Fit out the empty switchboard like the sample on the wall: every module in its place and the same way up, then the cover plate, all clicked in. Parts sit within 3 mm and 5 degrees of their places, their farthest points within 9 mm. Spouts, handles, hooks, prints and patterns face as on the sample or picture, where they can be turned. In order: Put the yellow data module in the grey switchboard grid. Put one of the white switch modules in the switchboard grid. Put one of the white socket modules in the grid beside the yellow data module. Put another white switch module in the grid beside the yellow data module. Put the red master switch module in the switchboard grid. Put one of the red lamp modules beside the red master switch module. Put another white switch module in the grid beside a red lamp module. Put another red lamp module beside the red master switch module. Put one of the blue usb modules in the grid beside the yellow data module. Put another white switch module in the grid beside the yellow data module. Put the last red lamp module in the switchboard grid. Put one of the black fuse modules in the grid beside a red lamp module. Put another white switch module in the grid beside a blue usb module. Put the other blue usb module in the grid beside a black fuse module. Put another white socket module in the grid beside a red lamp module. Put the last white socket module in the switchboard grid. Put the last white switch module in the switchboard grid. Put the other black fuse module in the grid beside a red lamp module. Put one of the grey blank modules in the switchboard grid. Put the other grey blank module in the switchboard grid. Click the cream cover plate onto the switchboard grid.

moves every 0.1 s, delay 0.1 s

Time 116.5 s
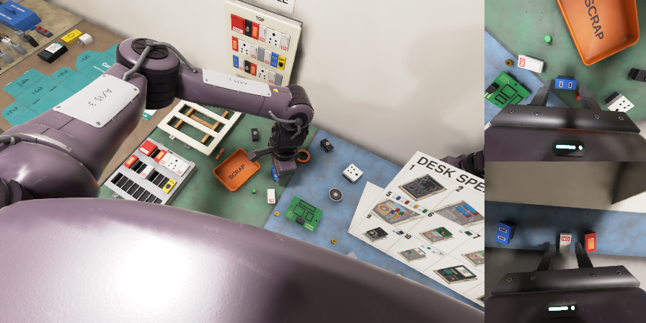C562 R648669319503600508407500538038e620567250 L526669329500600500479500598055e459568327

R499508498 L499508499
L498502499
hold
R498498499
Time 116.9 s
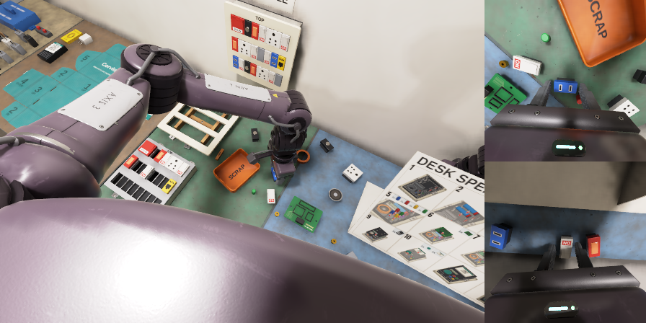C562 R648672318503600508407500538038e619569251 L526672329500600500479500598055e460570326

R498498499500500500462 L499499499501500499460
L499499499501500500460
L499499500500500500460
L499499500500500500460
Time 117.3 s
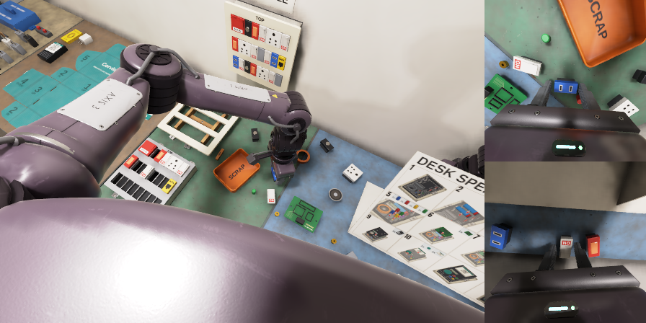C562 R648672318503600508407500538028e619569251 L526672329500600500479500598047e459570326

L499499499500500500490
L499499499500500500490
L499499499500500500490
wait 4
R498491499 L498492499
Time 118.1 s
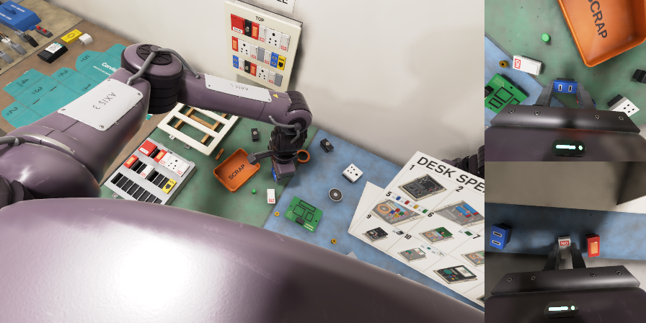C562 R648672318503600508407500538021e619569251 L526672329500600500479500598043e460570326

R498482499 L498483499500502499500
R499477499501499500500 L496474500500508500500
R499478499503497500500 L493470499500515500500e496480506
R498488500506494501500 L490471499500518500500e492479506
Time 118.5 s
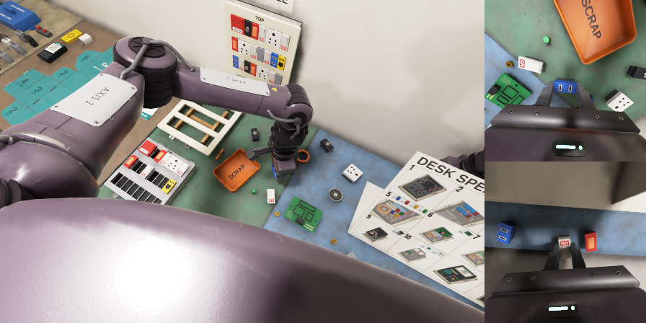C562 R648666318503600509407500537021e621566248 L526666329500600500484500599043e458567327

R497498500508491502500 L485474500500519500500e488480506
R497501500509489503500 L480479501500519500500
R497499501509488504500 L476484501500519500500
R496495501509486505500 L471488500500519500500
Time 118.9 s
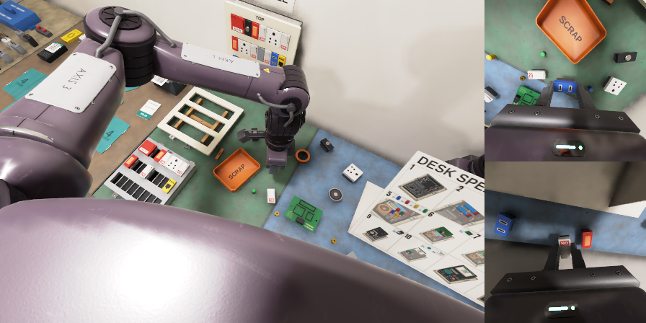C562 R647664319498598519403494525021e624564241 L520654330500600501513499599043e451557330

R493492501509486505500 L467492500500519500500
R490488502509486505500 L464496501500518500500
R486484503508485505500 L462498501500518501500
R480480506508484505500 L461500501500519501500
